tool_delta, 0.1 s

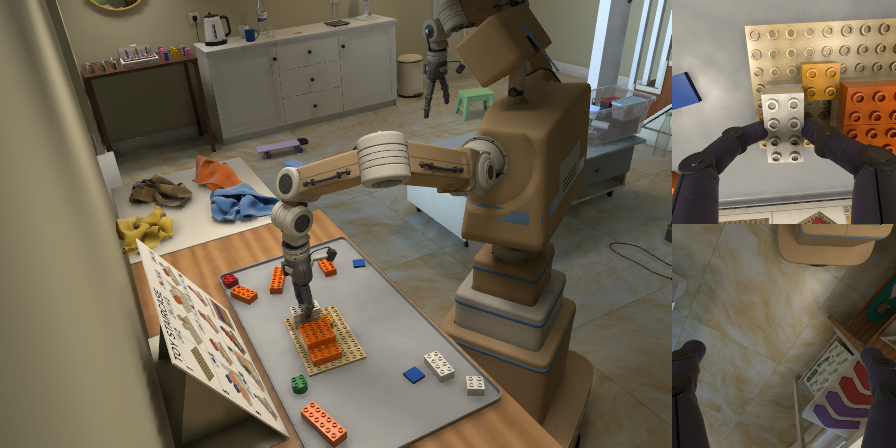R 278 542 1653, 0 100 0, -57 0 -82, 126, tips 0 -74 146, 0 74 147. L -134 760 956, 0 100 1, 35 1 -94, 25, tips 0 21 145, 0 -20 145. Base. Camera 814, -4 50 87, 100 8 0

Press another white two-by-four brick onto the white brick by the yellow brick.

R501500500500500500500i500500500 L501501503500500500485t500472487i500537482 B500500500
